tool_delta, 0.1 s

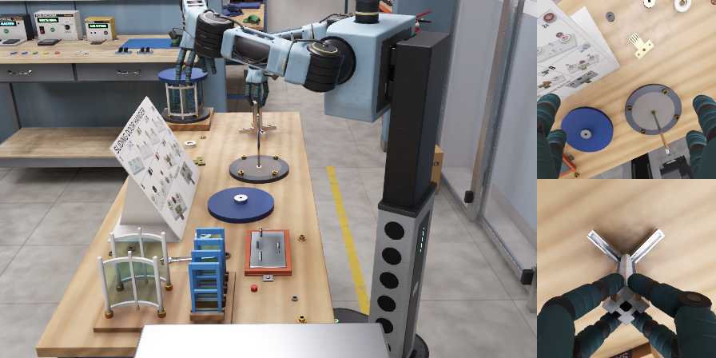R -47 624 1950, 0 100 0, -47 0 -88, 2, tips 19 -9 130, 19 9 131, -19 10 131, -19 -11 131. L -225 427 1622, 0 100 0, 51 0 86, 112, tips 19 66 131, 19 -66 131, -19 -66 131, -19 66 131. Base. Camera 755, 0 44 90, 100 1 0

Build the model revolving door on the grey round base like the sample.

R505525444500500490498t499512494i500478488m500477488r500524488 L499500500 B500500500
